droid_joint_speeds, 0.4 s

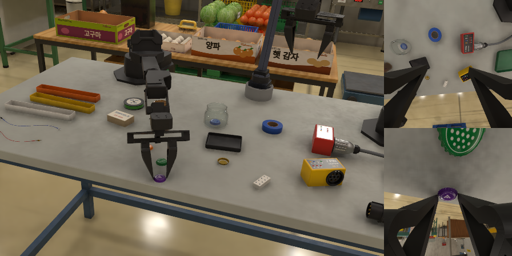R joints 36 68 22 0 57 0, 632 -49 15, 44 32 -84, -59 81 0, 31. L joints 52 2 79 -1 99 51, 288 182 274, 3 0 -100, 2 100 0, 66. Camera 1320 342 565, -80 -37 -47, -44 90 5

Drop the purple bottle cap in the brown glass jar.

[0.00, -0.06, 0.10, 0.00, -0.03, 0.00, 0.54, 0.00, 0.00, 0.00, 0.00, 0.00, 0.00, 0.00]
